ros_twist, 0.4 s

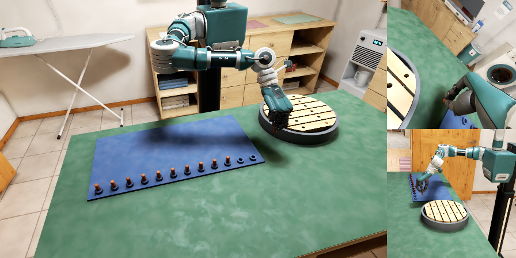R 588 35 117, 0 0 -100, 98 20 0, 1, tips 15 36 125, 23 48 125, 6 56 126, -10 41 61, -21 40 55. Base. Camera 1127 -379 586, -78 17 -61, 24 97 -4

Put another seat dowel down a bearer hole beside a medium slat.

twist: {linear: {x: -0.056, y: 0.219, z: 0.000}, angular: {x: 0.00, y: 0.01, z: 0.22}}
gripper: {position: 0.000}
thumb: {thumb_x: 0.000, thumb_y: 0.000, thumb_z: 0.000}
index: {index_x: 0.000, index_y: 0.000, index_z: 0.000}
middle: {middle_x: 0.000, middle_y: 0.000, middle_z: 0.000}
ring: {ring_x: 0.000, ring_y: 0.000, ring_z: 0.000}
little: {little_x: 0.000, little_y: 0.000, little_z: 0.000}
cmd_vel: {linear: {x: 0.000, y: 0.000}, angular: {z: 0.000}}
